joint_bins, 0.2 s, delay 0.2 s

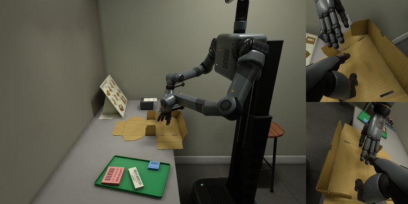R joints -4 52 -28 123 51 -64 -22, 404 -210 918, -9 -16 -98, 47 86 -18, 68, tips 23 64 110, 34 145 93, 6 153 101, -22 144 96. L joints 24 28 -53 98 50 -63 -29, 455 8 871, -2 13 -99, -13 98 13, 60, tips 24 -71 104, 34 -145 94, 6 -152 103, -22 -143 99. Torso joints 815. Base. Camera 594 1114 1462, -4 -94 -35, -100 5 -2

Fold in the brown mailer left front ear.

126 113 116 105 113 153 128 179 128 128 128 128 128 128 128 128 128 128 128 128 101 149 139 162 118 131 144 160 128 128 128 128 128 128 128 128 128 128 128 128 128 128 128 128
